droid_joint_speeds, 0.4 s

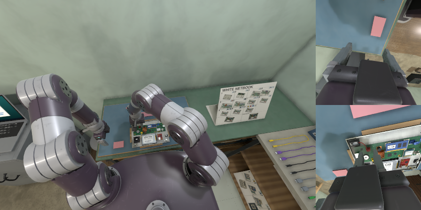R joints -36 46 35 72 0 27 36, 412 62 63, 0 0 -100, 0 -100 0, 30. L joints 15 23 35 114 0 8 -106, 339 264 125, 0 0 -100, -100 1 0, 94. Torso joints 828. Base. Camera 14 -10 853, 57 -9 -81, -16 -99 0

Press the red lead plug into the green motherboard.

[0.01, 0.07, 0.00, -0.04, 0.03, -0.04, -0.04, 0.80, 0.00, 0.00, 0.00, 0.00, 0.00, 0.00, 0.00, 0.00, 0.000, 0.000, 0.000, 0.000]
